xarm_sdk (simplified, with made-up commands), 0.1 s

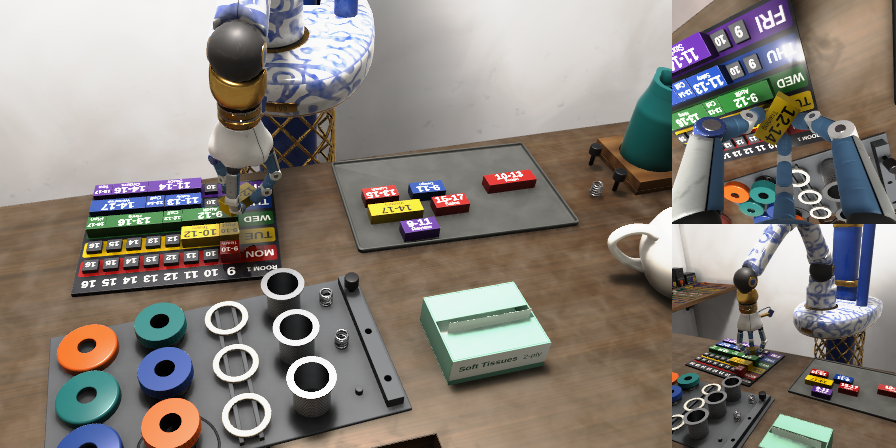R 518 9 87, -7 -6 -100, 63 77 -9, 30, tips 0 -32 147, 15 10 145, -16 10 145. Base. Camera 1272 171 706, -75 -2 -66, -4 100 1
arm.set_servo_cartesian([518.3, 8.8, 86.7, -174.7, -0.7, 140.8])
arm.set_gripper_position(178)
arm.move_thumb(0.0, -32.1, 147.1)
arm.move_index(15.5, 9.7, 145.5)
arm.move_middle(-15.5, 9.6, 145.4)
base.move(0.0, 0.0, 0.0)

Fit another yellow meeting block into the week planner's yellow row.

arm.set_servo_cartesian([539.1, -53.0, 80.4, -174.7, -0.2, 121.3])
arm.set_gripper_position(88)
arm.move_thumb(0.0, -27.1, 145.7)
arm.move_index(13.9, 6.8, 144.6)
arm.move_middle(-13.9, 6.8, 144.5)
base.move(-0.1, -0.1, 0.0)
